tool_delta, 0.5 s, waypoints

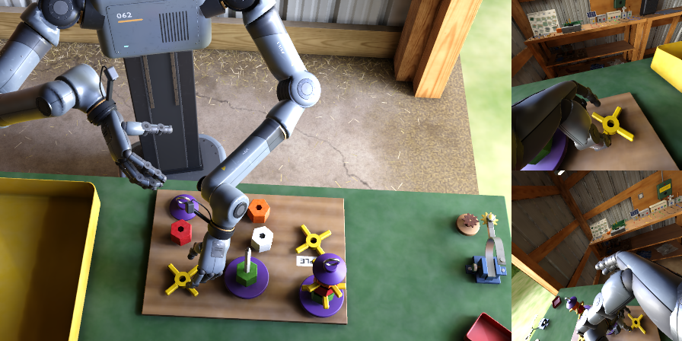R -152 1257 771, 89 45 -5, -9 7 -99, 96, tips 17 -13 122, 29 106 123, 6 107 125, -18 107 121. L -104 1672 686, -45 89 2, -10 -7 99, 38, tips 17 -9 124, 27 -83 125, 6 -44 75, -13 -40 67. Camera 1750, 3 86 51, 100 -3 0

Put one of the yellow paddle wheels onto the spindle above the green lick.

R500500500500500500500 L492494564501500497497t501498500i500501500m500500501r500500500
